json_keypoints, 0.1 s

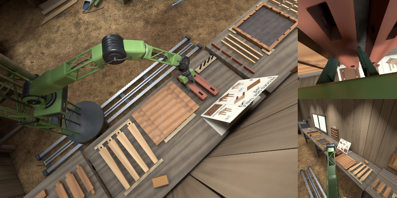R 1165 -62 32, 29 -44 -85, 83 55 0, 50. Base. Camera 906 -566 1157, -7 38 -92, 98 -14 -13
{"arm": {"points": [1130.5, -8.7, 134.2, 1136.4, -80.9, 32.4, 1194.6, -42.6, 32.4]}, "base": [0.0, 0.0, 0.000]}

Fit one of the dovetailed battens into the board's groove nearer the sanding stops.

{"arm": {"points": [1117.7, -9.5, 156.0, 1127.9, -79.2, 54.4, 1177.8, -46.3, 54.4]}, "base": [-0.1, -0.1, 0.000]}
